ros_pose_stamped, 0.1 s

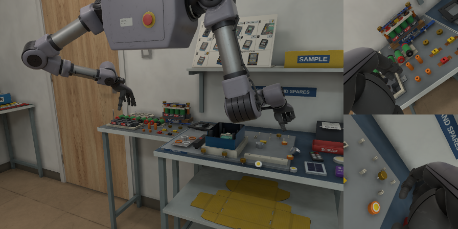R 441 -409 97, 12 -32 -94, 99 9 10, 23, tips 15 20 108, 23 73 110, 5 43 74, -11 40 66, -27 38 60. L 274 360 178, 0 0 -100, -100 0 0, 96, tips 15 12 123, 26 -105 124, 5 -106 125, -16 -106 122, -40 -102 103. Base. Camera -786 -520 451, 84 48 -23, 49 -87 -3
right_pose: {position: {x: 0.4405, y: -0.4085, z: 0.0967}, orientation: {x: 0.671, y: 0.722, z: -0.077, w: 0.154}}
right_gripper: {position: 0.0226}
right_thumb: {thumb_x: 0.0154, thumb_y: 0.0204, thumb_z: 0.1079}
right_index: {index_x: 0.0233, index_y: 0.0727, index_z: 0.1097}
right_middle: {middle_x: 0.0050, middle_y: 0.0433, middle_z: 0.0744}
right_ring: {ring_x: -0.0113, ring_y: 0.0399, ring_z: 0.0657}
right_little: {little_x: -0.0270, little_y: 0.0376, little_z: 0.0597}
left_pose: {position: {x: 0.2745, y: 0.3601, z: 0.1783}, orientation: {x: 0.707, y: -0.707, z: 0.000, w: 0.000}}
left_gripper: {position: 0.0960}
left_thumb: {thumb_x: 0.0150, thumb_y: 0.0120, thumb_z: 0.1231}
left_index: {index_x: 0.0259, index_y: -0.1054, index_z: 0.1244}
left_middle: {middle_x: 0.0050, middle_y: -0.1062, middle_z: 0.1253}
left_ring: {ring_x: -0.0161, ring_y: -0.1064, ring_z: 0.1217}
left_little: {little_x: -0.0397, little_y: -0.1020, little_z: 0.1032}
base: {forward: 0.0000, left: 0.0000, turn_left: 0.000}

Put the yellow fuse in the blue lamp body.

right_pose: {position: {x: 0.4436, y: -0.3978, z: 0.0970}, orientation: {x: 0.607, y: 0.768, z: -0.081, w: 0.189}}
right_gripper: {position: 0.0228}
right_thumb: {thumb_x: 0.0155, thumb_y: 0.0202, thumb_z: 0.1080}
right_index: {index_x: 0.0231, index_y: 0.0729, index_z: 0.1097}
right_middle: {middle_x: 0.0050, middle_y: 0.0433, middle_z: 0.0742}
right_ring: {ring_x: -0.0114, ring_y: 0.0402, ring_z: 0.0656}
right_little: {little_x: -0.0270, little_y: 0.0383, little_z: 0.0595}
left_pose: {position: {x: 0.2745, y: 0.3598, z: 0.1782}, orientation: {x: 0.707, y: -0.707, z: 0.000, w: 0.000}}
left_thumb: {thumb_x: 0.0150, thumb_y: 0.0119, thumb_z: 0.1231}
base: {forward: 0.0000, left: 0.0001, turn_left: 0.000}
